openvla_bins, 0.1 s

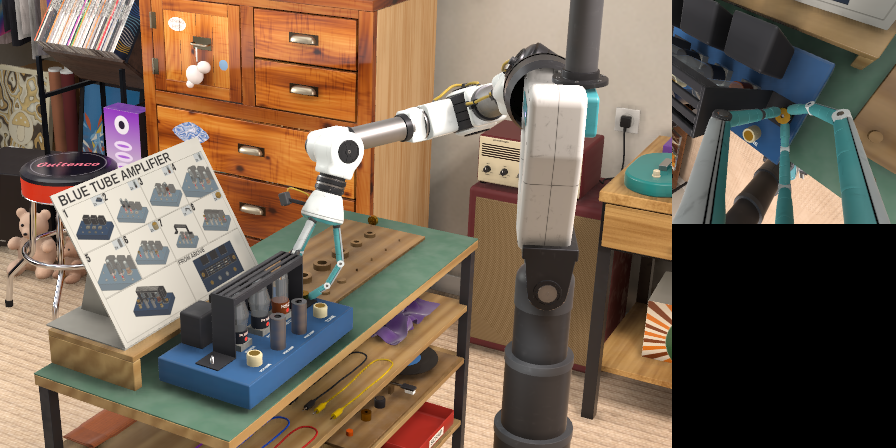R -66 134 2158, -25 97 2, 52 12 84, 17, tips 0 -12 197, 13 5 198, -14 10 199. Base. Camera 992, 1 -93 -37

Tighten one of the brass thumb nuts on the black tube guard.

128 128 128 119 168 140 2 128 128 128 127 127 127 129 127 127 128 128 128
